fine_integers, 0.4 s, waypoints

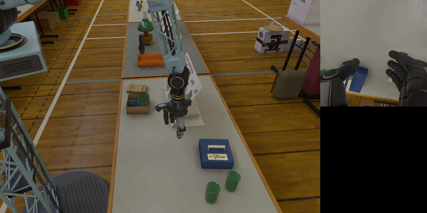R 628 -249 148, -1 2 -100, 20 98 2, 79, tips 0 -52 176, 30 50 178, 0 50 178, -30 50 178. Base. Camera 208 -919 893, 35 70 -62, 89 -46 -1
62828,-24930,14795,-3176,-31185,-266,7869,0,-5158,17593,3034,4964,17797,0,5041,17831,-3034,4966,17794,0,0,0

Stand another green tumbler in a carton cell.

62327,-40247,14843,-5925,-30854,-103,7886,0,-5177,17593,3034,5002,17799,0,5003,17828,-3034,4991,17792,20,-1,-1
